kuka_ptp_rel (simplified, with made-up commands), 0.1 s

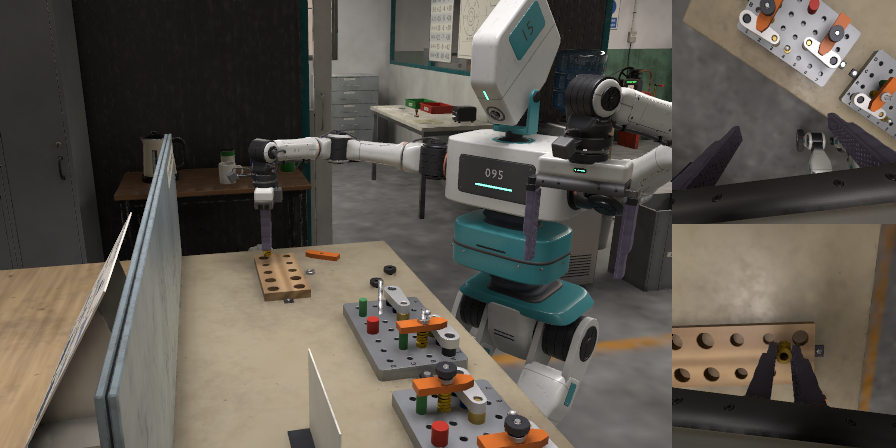R joints 94 77 -88 86 -90 96 -129, 438 -512 922, 0 0 -100, -67 -74 0, 21. L joints 134 44 -118 69 -64 106 -149, 499 360 1126, 0 0 -100, 17 -99 0, 128. Torso joints 314. Base. Camera 1407 741 1476, -67 -68 -30, -71 70 0

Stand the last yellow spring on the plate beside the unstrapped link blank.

R: PTP_REL {A1 0.43, A2 -1.08, A3 0.64, A4 2.36, A5 0.56, A6 0.98, A7 3.51}
R: GRIP(0.0)
L: PTP_REL {A1 0.02, A2 0.02, A3 0.00, A4 0.05, A5 0.00, A6 0.00, A7 0.03}
